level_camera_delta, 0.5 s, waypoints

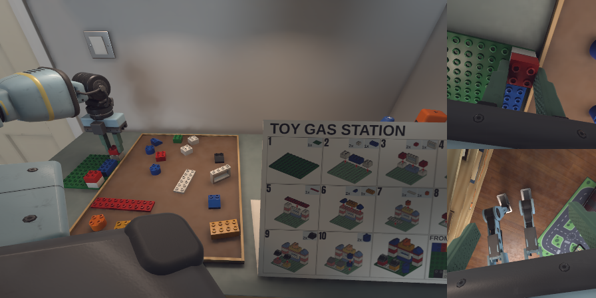R 249 247 -69, 0 100 0, 60 0 -80, 110. L -368 376 555, 0 100 0, 100 0 -6, 30. Base. Head 53 34. Camera 425, 0 56 83, 100 0 0

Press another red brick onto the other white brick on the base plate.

R499500501500500500500 L499494500500500501470 B500500500
